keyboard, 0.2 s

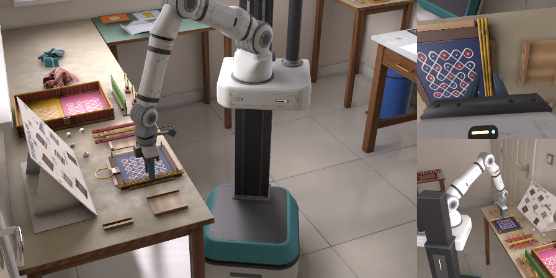R -222 1000 1442, 0 100 1, 37 1 -93, 31. Base. Camera 1037, -1 52 86, 100 2 0

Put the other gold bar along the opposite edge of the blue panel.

> a11 r20 w27
